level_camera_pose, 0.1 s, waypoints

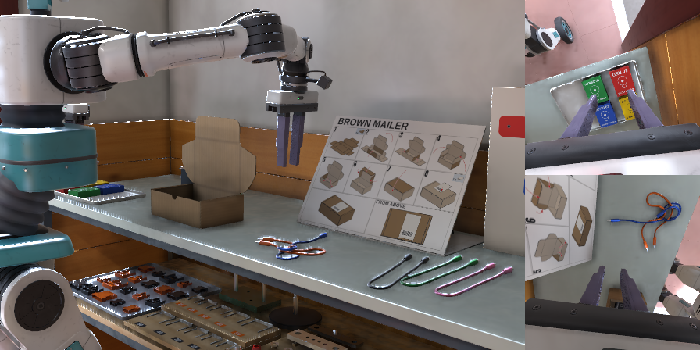R 62 222 1573, -6 100 6, -72 -1 -69, 32. L -568 278 2020, 0 100 -1, -57 1 82, 64. Base. Camera 393, 0 16 99, 100 0 0
R515555643494600506428499431032 L358570755500600499443501582064 B500500500

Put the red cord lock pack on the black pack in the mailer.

R515556643 L355573759500600500434500575064
